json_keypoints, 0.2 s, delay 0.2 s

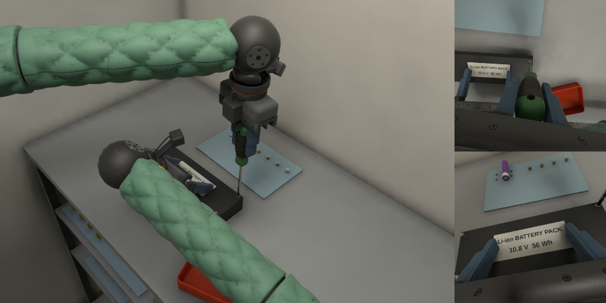R 827 -87 56, 61 -44 -65, -59 -81 0, 100. L 796 -203 193, 0 0 -100, -71 -70 0, 32. Base. Camera 208 -237 698, 74 8 -67, 14 -99 4
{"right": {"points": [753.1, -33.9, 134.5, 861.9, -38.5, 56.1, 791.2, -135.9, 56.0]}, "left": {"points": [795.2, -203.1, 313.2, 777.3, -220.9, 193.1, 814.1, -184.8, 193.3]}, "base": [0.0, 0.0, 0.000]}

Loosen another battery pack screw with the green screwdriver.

{"right": {"points": [753.4, -34.6, 130.4, 861.8, -38.8, 51.5, 791.2, -136.2, 51.3]}, "left": {"points": [796.4, -200.2, 309.5, 798.0, -209.5, 189.4, 795.1, -189.5, 189.5]}}
